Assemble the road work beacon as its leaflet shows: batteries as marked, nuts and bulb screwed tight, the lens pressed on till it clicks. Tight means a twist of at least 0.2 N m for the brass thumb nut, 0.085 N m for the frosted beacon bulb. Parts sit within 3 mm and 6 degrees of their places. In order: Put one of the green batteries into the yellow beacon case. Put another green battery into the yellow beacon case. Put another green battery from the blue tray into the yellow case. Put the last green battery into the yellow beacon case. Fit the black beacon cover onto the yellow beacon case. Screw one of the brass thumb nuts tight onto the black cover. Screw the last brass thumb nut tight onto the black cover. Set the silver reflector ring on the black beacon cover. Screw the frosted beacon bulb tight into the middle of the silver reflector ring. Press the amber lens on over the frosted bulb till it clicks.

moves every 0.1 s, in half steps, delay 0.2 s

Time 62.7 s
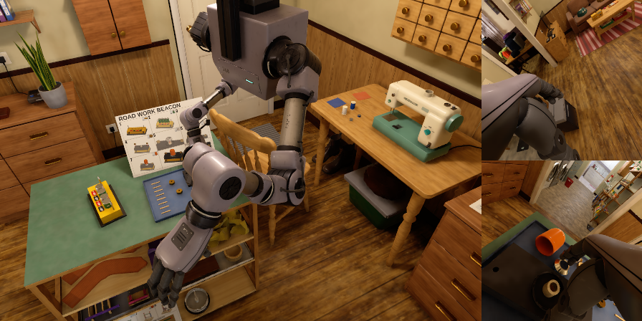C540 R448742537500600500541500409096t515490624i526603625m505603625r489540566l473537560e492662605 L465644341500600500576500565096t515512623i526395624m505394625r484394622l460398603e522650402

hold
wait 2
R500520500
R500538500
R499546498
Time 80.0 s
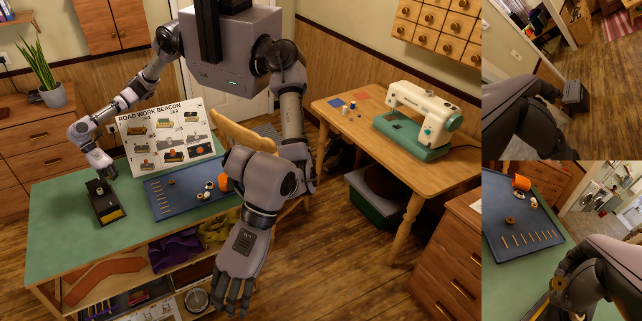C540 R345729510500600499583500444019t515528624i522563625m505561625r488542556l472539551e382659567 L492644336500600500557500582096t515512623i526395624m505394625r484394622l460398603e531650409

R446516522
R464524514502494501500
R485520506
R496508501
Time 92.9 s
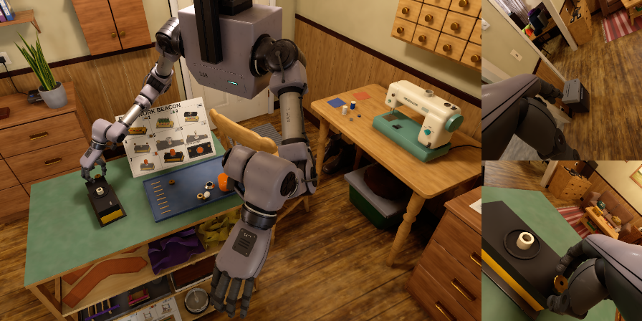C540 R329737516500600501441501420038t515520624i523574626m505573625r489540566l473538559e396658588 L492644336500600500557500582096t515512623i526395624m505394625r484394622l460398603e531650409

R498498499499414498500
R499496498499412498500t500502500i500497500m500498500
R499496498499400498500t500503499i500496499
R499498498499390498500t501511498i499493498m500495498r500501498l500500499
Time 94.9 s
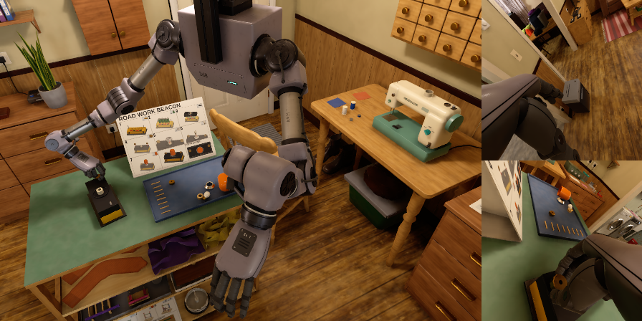C540 R329737516499600500597501474019t514530624i522565624m505564624r489540562l473538556e375657539 L492644336500600500557500582096t515512623i526395624m505394625r484394622l460398603e531650409

R500500500500604500500l500501498
R502498499498612499500i499490497m500488495r500501497l500501498
R504498499496614499500
R504500499496618501500r500501498l500501498
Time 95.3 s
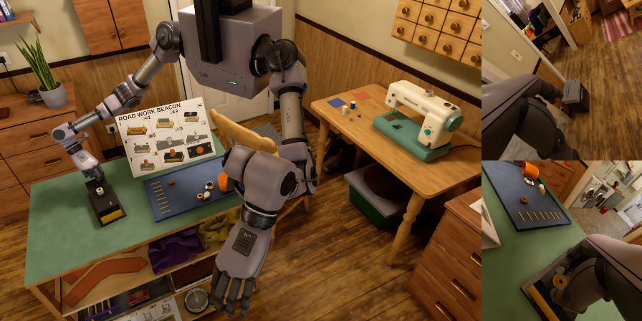C540 R329737516499600502568502427018t515531624i522566624m505564624r488541558l473538553e379658563 L492644336500600500557500582096t515512623i526395624m505394625r484394622l460398603e531650409

R502500499498608501500
R501500498498596501500
R501500498496586501500
R501498498497584503500
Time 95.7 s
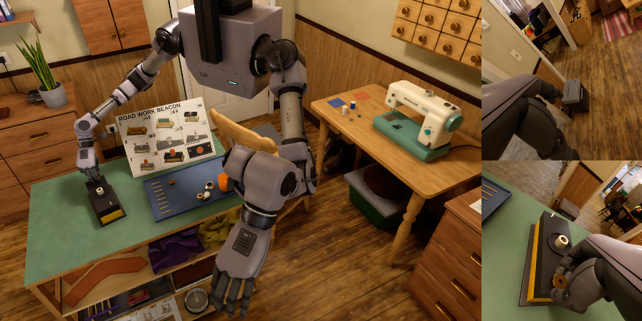C540 R329737516500600502497502400018t515531624i522566624m505564624r488542556l472539551e387654584 L492644336500600500557500582096t515512623i526395624m505394625r484394622l460398603e531650409

R501498496499580502500
R501498496499582502500
R501498496499590502500
R499500496499594502500
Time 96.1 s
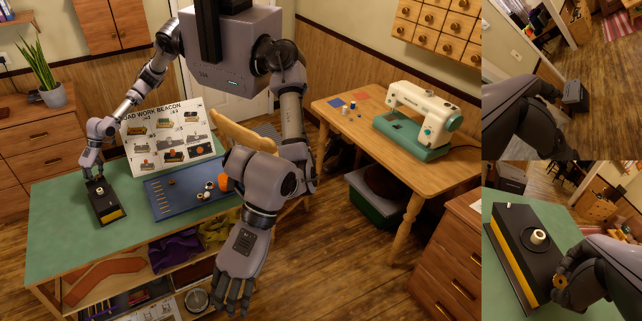C540 R329737516501600501441501419018t515531624i522566624m505563624r488542556l472540551e399660588 L492644336500600500557500582096t515512623i526395624m505394625r484394622l460398603e531650409

R499500496499604502500
R497498497501612502500
R497498497501614502500
R497498497502616501500
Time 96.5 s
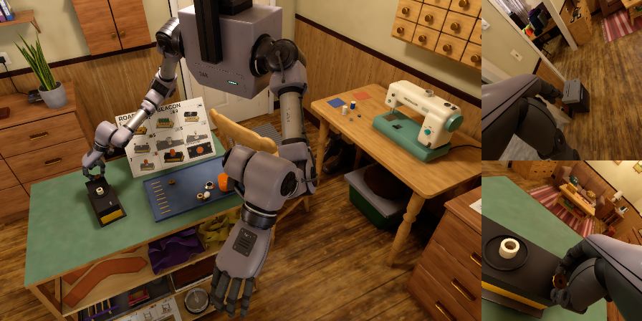C540 R330737516501600500403501475018t514531624i522566624m505563624r488542556l472540551e410671577 L492644336500600500557500582096t515512623i526395624m505394625r484394622l460398603e531650409

R495498497502618501500
R495498497502614499500
R496498499502616499500
R496498499502612499500
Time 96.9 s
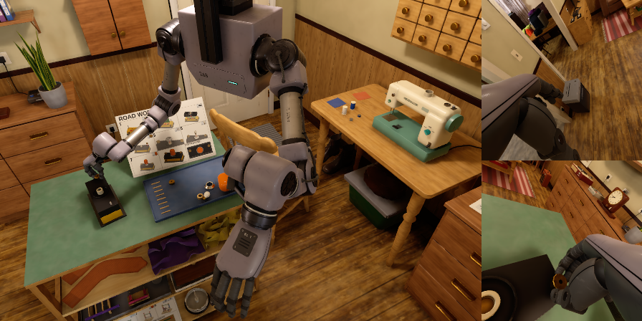C540 R329738516500600499416501554018t514531624i522565624m505563624r488542556l472540551e410679555 L492644336500600500557500582096t515512623i526395624m505394625r484394622l460398603e531650409

R498498499502582501500
hold
R498498501502510499500
hold
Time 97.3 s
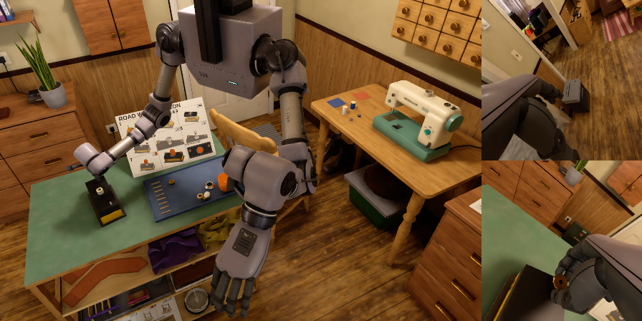C540 R329738515499600499467500594018t513531624i522565624m505564624r488542556l472540551e403677540 L492644336500600500557500582096t515512623i526395624m505394625r484394622l460398603e531650409

Rt505523492i499491498m500490496r500501500l500501500
Rt502510497i500496499m500495498
R498498501500498500500t499500500i500500499m500499500r500499500l500499500
R498498501500492500500t499500500i500501500m500501500r500499500l500499500
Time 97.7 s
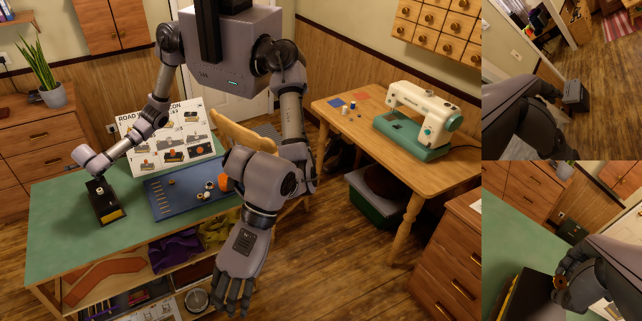C540 R329737515500600500468500595019t514531624i522565624m505564624r488543556l472540551e403677539 L492644336500600500557500582096t515512623i526395624m505394625r484394622l460398603e531650409

R498498501500484500500t500500499
R498500501500456500500t500500499i500501500m500501499
R501502502500418500500t500499500i500502500m500502500
R502502501500392500500t501494500i501506500m500506500r500500502l500500501
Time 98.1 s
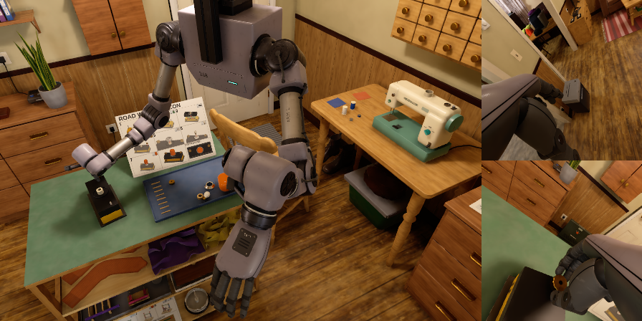C540 R329737515500600500460500592023t513528624i522567624m505566625r488542556l472539551e405678543 L492644336500600500557500582096t515512623i526395624m505394625r484394622l460398603e531650409

R502500501500386500500t501491500i501507501m500507500r500499505l500499504
R500498500498388501500t501493500m500505500r500499505l500498506
R501500502498386501500t501497501r500499506
R501500502498388501500i500500501r500499505l500500504
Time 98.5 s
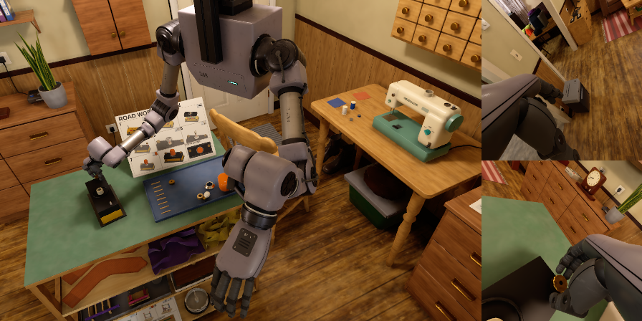C540 R329737515500600501408500540036t514521624i523573625m505572625r488541559l473539554e412677564 L492644336500600500557500582096t515512623i526395624m505394625r484394622l460398603e531650409

R500500500498386499500i500499501m500500501l500500503
R500498500498392499500t500501500i500499500r500500502
R500498500496400499500
R500498500498404499500r500500501
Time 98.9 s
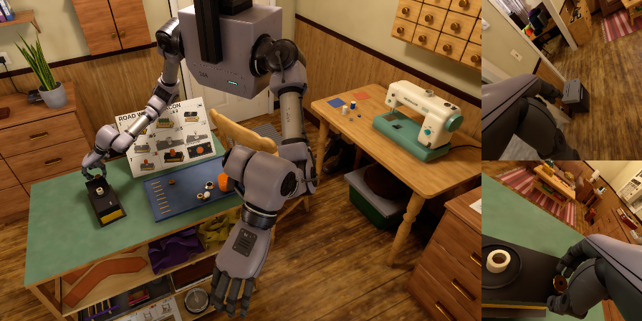C540 R329738516500600501408501462038t515520625i523574626m505573625r489540565l473538559e406667583 L492644336500600500557500582096t515512623i526395624m505394625r484394622l460398603e531650409

R499498502498412499500
R499498502498418499500
R501500502499418498500
R499498498499414498500
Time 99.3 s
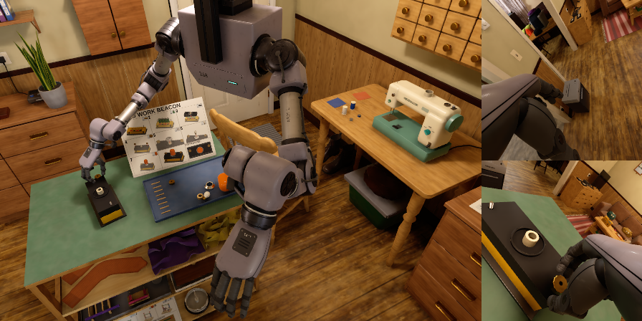C540 R329738516500600501450501413037t515520624i523573625m505573626r489540566l473538559e394656588 L492644336500600500557500582096t515512623i526395624m505394625r484394622l460398603e531650409

R499496498499414498500t500502500m500498500
R499496498498404499500
R498498499499392496500t501510498i500496499m500495498r500500499l500500499
R499498496499388496500t500501500i500498500m500499500r500500501l500500501
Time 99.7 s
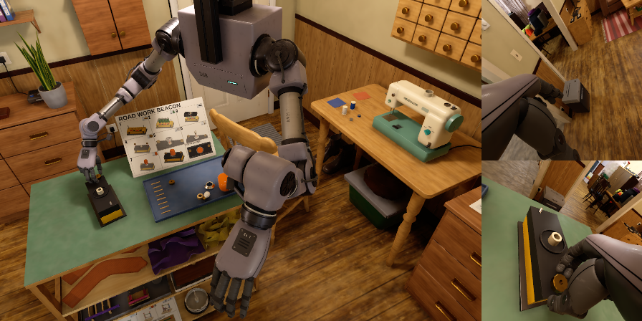C540 R329738516499600501510501400036t515521624i523573625m505572626r489540566l473538559e384655578 L492644336500600500557500582096t515512623i526395624m505394625r484394622l460398603e531650409

R503498497501384498500t500504499m500498499r500500499l500500499
R502498499501386498500t500496501i500500501m500502501r500500501l500500501
R501498498503392497500t500499500m500499500
R505496495503426497500t500502501i500496500m500496501
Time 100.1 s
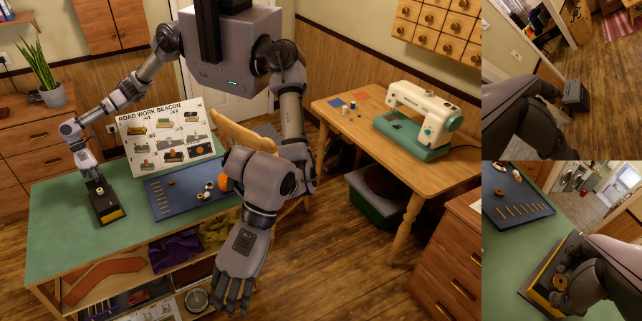C540 R329738516498600499578501438029t515526624i523571625m505569625r489540566l473538559e376658551 L492644336500600500557500582096t515512623i526395624m505394625r484394622l460398603e531650409

R505496497503470497500i499495500
Rt500504500i499495500m500495500
Rt500505500i500495500m500495500
Rt500501500i500499500m500499500
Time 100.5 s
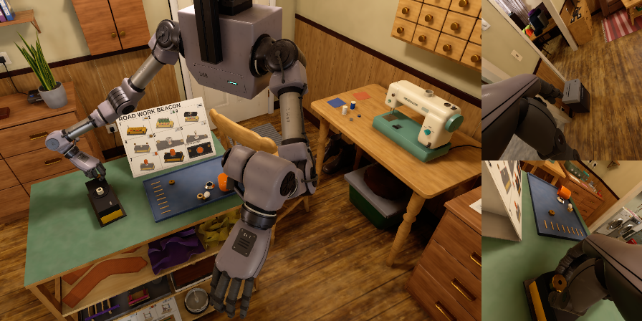C540 R329737516500600500597500475025t515527625i522567625m505566626r489540567l473537560e374657538 L492644336500600500557500582096t515512623i526395624m505394625r484394622l460398603e531650409

Rt501510497i500496498m500495497r500500498l500500498
Rt502521493i499491497m500490495r500500497l500500497
R499500498500504500500t503528489i499487496m500486494r500500497
R499500498500514500500r500500497l500500497
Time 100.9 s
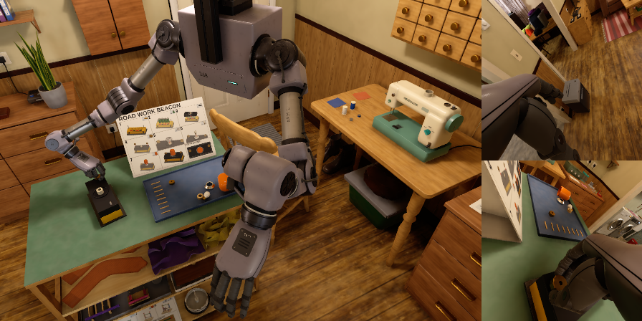C540 R329737516500600500597500475020t516529624i522564625m505564625r489540565l473538558e374657538 L492644336500600500557500582096t515512623i526395624m505394625r484394622l460398603e531650409

R500500500500550500500t502527490i499487496r500500497
R500500500500588500500r500500497l500500498
R500500500498608501500r500500497l500500498
R500500500498616501500r500501497l500500498
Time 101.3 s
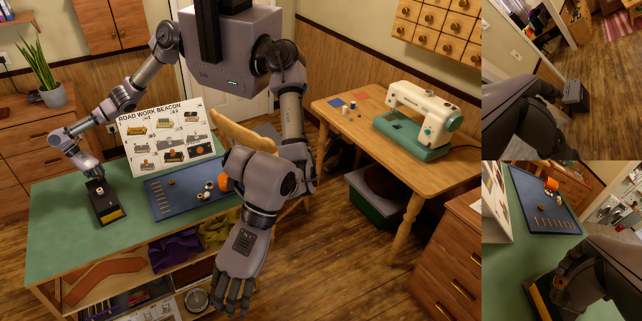C540 R329737516500600501583501445018t515530624i522564625m505563625r489540561l473538555e376658550 L492644336500600500557500582096t515512623i526395624m505394625r484394622l460398603e531650409

R499500498498616501500
R499500498498612501500t503526490r500501498l500501498
R499500498499604502500
R500500500497594503500r500501498
